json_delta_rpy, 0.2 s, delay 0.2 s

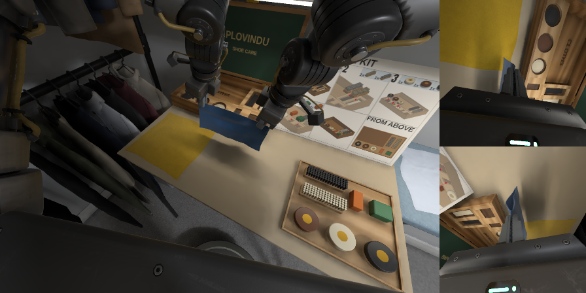R 479 -48 1055, 26 18 -95, -92 35 -18, 2. L 549 146 1055, 26 18 -95, 92 -35 19, 3. Base. Head 10 52. Camera 124 13 1379, 61 11 -79, 18 -98 0

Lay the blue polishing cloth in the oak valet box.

{"right": {"position": {"x": 41.8, "y": 24.7, "z": 7.1}, "rotation": {"roll": -0.1, "pitch": -5.3, "yaw": -0.3}, "grip": 0.00}, "left": {"position": {"x": 41.1, "y": 25.0, "z": 7.5}, "rotation": {"roll": -0.3, "pitch": -5.3, "yaw": -0.4}, "grip": 0.05}}
